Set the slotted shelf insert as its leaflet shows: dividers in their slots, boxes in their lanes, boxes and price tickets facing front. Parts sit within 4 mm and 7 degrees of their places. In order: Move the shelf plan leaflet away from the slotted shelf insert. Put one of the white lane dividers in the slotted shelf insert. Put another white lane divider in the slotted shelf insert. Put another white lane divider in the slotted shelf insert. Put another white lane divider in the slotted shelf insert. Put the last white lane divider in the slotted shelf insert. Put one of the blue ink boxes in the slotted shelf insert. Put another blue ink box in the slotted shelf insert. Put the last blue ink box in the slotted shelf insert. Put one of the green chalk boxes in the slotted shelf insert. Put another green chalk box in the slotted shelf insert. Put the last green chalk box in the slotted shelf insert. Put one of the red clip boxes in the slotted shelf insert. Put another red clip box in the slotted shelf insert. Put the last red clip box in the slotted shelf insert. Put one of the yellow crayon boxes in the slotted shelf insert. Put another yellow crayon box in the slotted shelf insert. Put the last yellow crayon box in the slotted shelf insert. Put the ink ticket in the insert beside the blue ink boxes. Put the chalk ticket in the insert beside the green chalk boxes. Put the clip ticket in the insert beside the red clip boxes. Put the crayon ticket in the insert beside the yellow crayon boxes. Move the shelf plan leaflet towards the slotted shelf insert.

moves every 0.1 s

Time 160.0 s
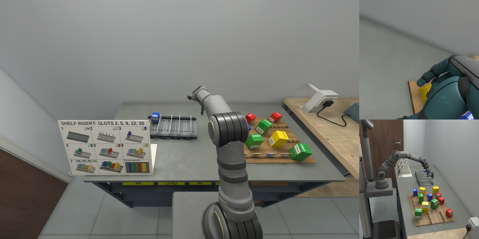C546 R548636396501600498572500569036t513506605i513573606m505537562e536566302 E500546

R579502485493521494500
R578504484493521495500
R578506482493521496500
R577507481492521496500
R576509481492521496500
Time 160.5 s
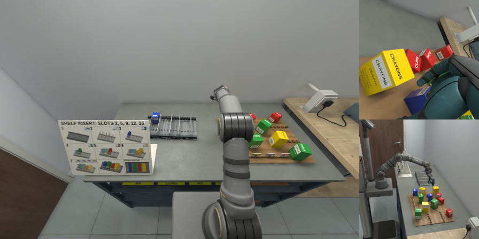C546 R584638388506599485591501541036t513506605i513573606m505537562e544571307 E500546

R572513482492521497500
R560518484494518498500
R544520488495513499500
R524514493497507499500
R510507497
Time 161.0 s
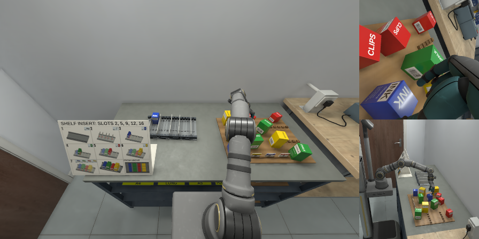C546 R608645382504597475598501517036t513506605i513573606m505537562e554583314 E500546

R502501499
hold
hold
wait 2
R499500500
hold
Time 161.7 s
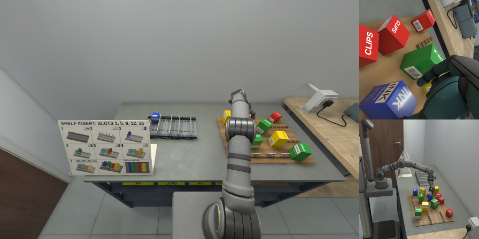C546 R609646381504597474599500517036t513506605i513573606m505537562e554583314 E500546

hold
R500500500
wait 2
R503499497
R505499494t500505500i500495500m500500499
R505502494t500501500i500499500m500500501
R503506497t500504500i500497500m500500501
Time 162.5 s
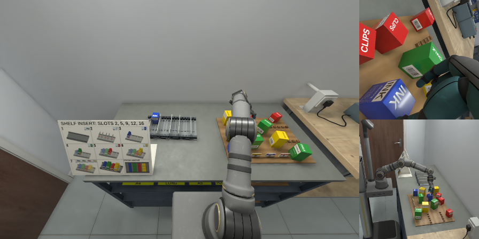C546 R610646380504597474599500517033t513508605i513570606m505537562e554582314 E500546

R501512499t499500500i500501500m500500501
R501515500
R500516500t500499500
R500514500
R500509500
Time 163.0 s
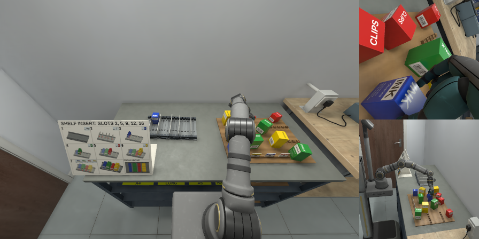C546 R610652380504597474599500517033t513508605i513571606m505537563e554584315 E500546

hold
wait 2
Rt500502500i500499500
Rt500504500i500496500
Rt500504500
Rt500504500i500496500
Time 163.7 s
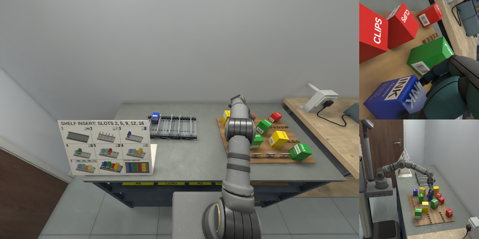C546 R610653380504597474599500517030t513510605i513569606m505537563e554585315 E500546

Rt500504500i500495500
Rt500499500i500495500
Rt500502500i500497500
Rt500509499i501492499m500500498
Rt501516497i502487497m500500497
Rt501518497i502485497
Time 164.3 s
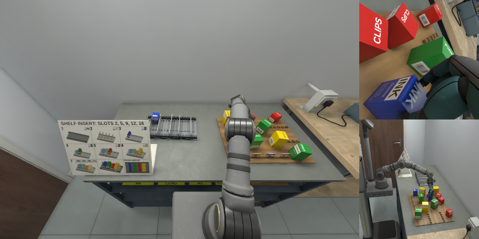C546 R610653380504597474599500517025t513512605i513564606m505537561e554585315 E500546

Rt501519496i501483496m500500497
Rt501518497m500500497
hold
Rm500500497
hold
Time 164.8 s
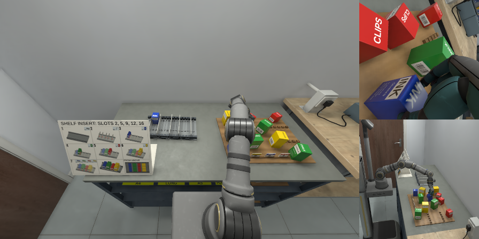C546 R610653380504597474599500517025t513513605i512564605m505537556e554585315 E500546

hold
R499483500m500500498
R496466501500498500500
R487449504500491500500
R476442508500483500500m500501498
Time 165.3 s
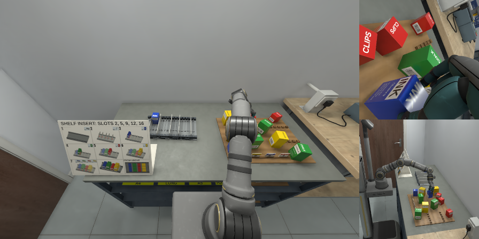C546 R607641381506597475597500523025t513513605i512564605m505537554e553580313 E500546

R463442512500475500500
R453448515500470500500e486465474
R446457516500466499500
R443464516500464500500
R441470515500464500500
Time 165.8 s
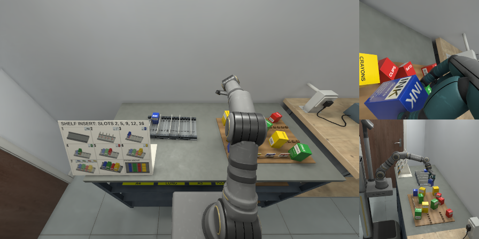C546 R585620388518597481574500567025t513513605i512564605m505538553e547565301 E500546

R439475515499464500500
R437479514499464500500
R436482513500464500500
R435484511500465501500
R434487509500465501500
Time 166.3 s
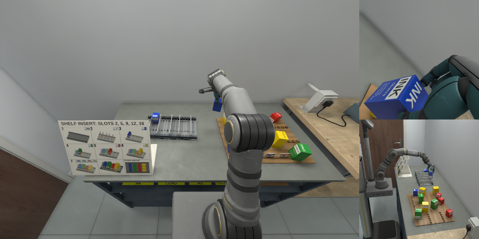C546 R556611394526596493527500596025t513513605i512564605m505538553e543559294 E500546

R433489507500464501500
R432490506500464500500t500518496i503482496
R432492504500464500500
R431494503500464501500
R432497501500464501500
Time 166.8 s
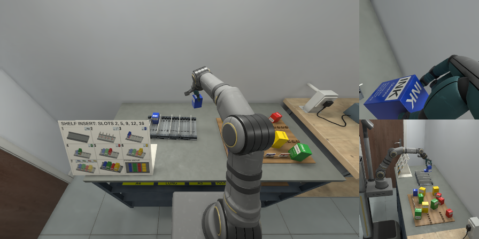C546 R525608397526596508470500596025t512513604i513564605m505538553e541558292 E500546

R432498499500464501500
R433500497499464500500
R433502495499464501500
R433505493500464501500
R434508492500464501500
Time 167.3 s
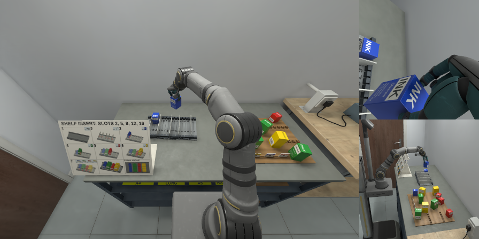C546 R494609395518596520424501565025t512513604i513564605m505538553e540563298 E500546

R436511490500464501500
R438516489499464501500
R440524488500464501500
R444533488500466500500
R457546490500474500500
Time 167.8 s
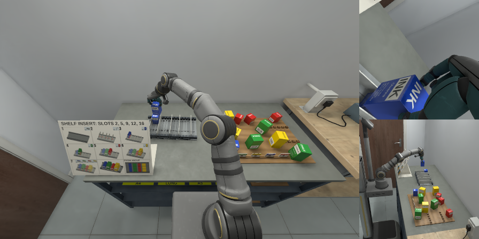C546 R466619390505596526401501515025t512513604i513564605m505538553e533576310 E500546

R472555493500483501500
R487555496500491501500
R496545498
R501527499t502517497
hold
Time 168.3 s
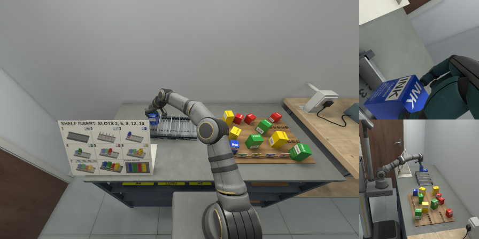C546 R460639388502596526400501503025t512513604i513564605m505538553e532585315 E500546

R501502500
hold
hold
R501503502500502501500
R501508505501503502500
